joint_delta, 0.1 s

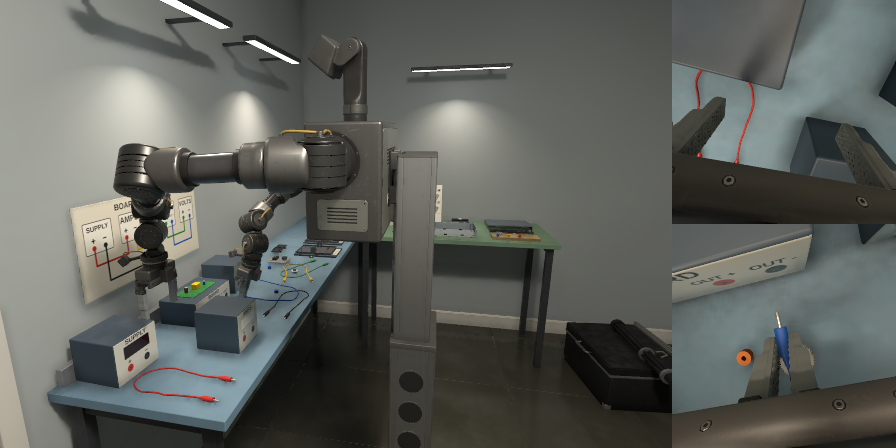R joints 71 31 -113 95 -48 -34 147, 517 -224 46, 30 1 -96, 1 -100 -1, 11. L joints 90 12 -118 76 -62 6 156, 577 147 161, 0 0 -100, 0 -100 0, 110. Torso joints 880. Base. Camera -152 1040 630, 23 -95 -22, -97 -24 -1

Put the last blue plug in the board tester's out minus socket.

R501499501487504509490489 L500500500499500500500500
